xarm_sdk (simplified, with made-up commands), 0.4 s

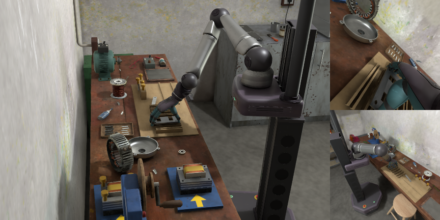R 456 -56 35, 1 -3 -100, 96 29 0, 96, tips 15 -18 120, 21 116 119, 4 111 122, -13 110 120, -27 105 102. Base. Camera 387 1650 994, 4 -89 -46, -100 -5 2
arm.set_servo_cartesian([456.2, -56.2, 34.8, 179.8, 2.0, 107.0])
arm.set_gripper_position(850)
arm.move_thumb(15.5, -17.7, 119.5)
arm.move_index(21.2, 115.8, 118.6)
arm.move_middle(3.9, 110.9, 121.7)
arm.move_ring(-12.7, 110.0, 119.8)
arm.move_little(-27.4, 105.1, 101.6)
base.move(0.0, 0.0, 0.0)

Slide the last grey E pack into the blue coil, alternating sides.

arm.set_servo_cartesian([455.7, -56.9, 24.5, 180.7, 12.7, 107.1])
arm.move_thumb(16.1, -18.6, 118.6)
arm.move_index(21.3, 116.7, 117.5)
arm.move_middle(3.9, 112.0, 120.5)
arm.move_ring(-12.6, 111.2, 118.8)
arm.move_little(-27.4, 106.2, 101.6)
base.move(0.1, -0.1, 0.0)
